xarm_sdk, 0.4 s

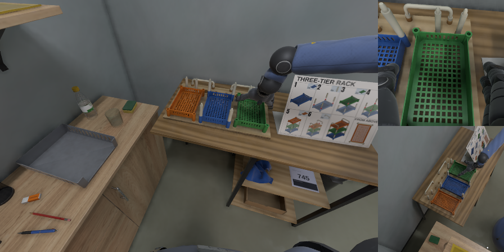R 799 -398 106, 59 -20 -78, -32 -95 0, 152, tips 0 -92 177, 15 91 178, -15 91 178. Base. Camera 136 -11 629, 69 -3 -72, -5 -100 0
arm.set_servo_cartesian([799.4, -398.5, 106.2, 179.9, -38.3, -18.5])
arm.set_gripper_position(850)
arm.move_thumb(0.0, -92.0, 176.7)
arm.move_index(15.2, 90.5, 178.4)
arm.move_middle(-15.2, 90.7, 178.4)
base.move(0.0, 0.0, 0.0)

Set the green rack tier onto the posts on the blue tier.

arm.set_servo_cartesian([798.0, -400.2, 59.6, 180.1, -38.3, -18.5])
arm.set_gripper_position(843)
arm.move_thumb(0.0, -87.0, 176.7)
arm.move_index(15.2, 85.5, 178.4)
arm.move_middle(-15.2, 85.7, 178.4)
